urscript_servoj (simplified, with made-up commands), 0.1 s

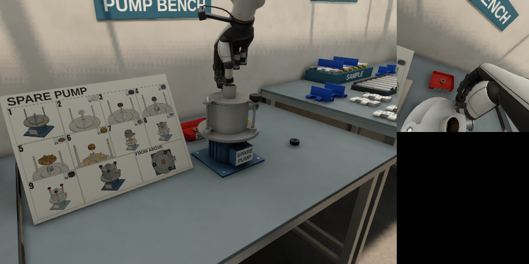R joints -12 20 101 -57 50 67, 694 37 229, -1 -1 -100, 77 -64 0, 27, tips 20 41 177, 34 88 178, 9 90 178, -14 61 79, -31 60 73. Torso joints 542. Base. Camera 215 708 426, 61 -68 -41, -75 -66 -1
servoj([-0.2030, 0.3534, 1.7635, -0.9963, 0.8785, 1.1683])
rq_move(205)
set_thumb([0.020, 0.041, 0.177])
set_index([0.034, 0.088, 0.178])
set_middle([0.009, 0.090, 0.178])
set_ring([-0.014, 0.061, 0.079])
set_little([-0.031, 0.060, 0.073])
set_torso([0.542])
set_base([0.000, 0.000, 0.0000])

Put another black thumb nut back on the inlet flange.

servoj([-0.2030, 0.3534, 1.7632, -0.9958, 0.8803, 1.1658])
rq_move(184)
set_thumb([0.021, 0.034, 0.177])
set_index([0.034, 0.098, 0.178])
set_middle([0.009, 0.099, 0.178])
set_ring([-0.014, 0.060, 0.083])
set_little([-0.031, 0.058, 0.075])
set_base([0.000, 0.000, 0.0002])
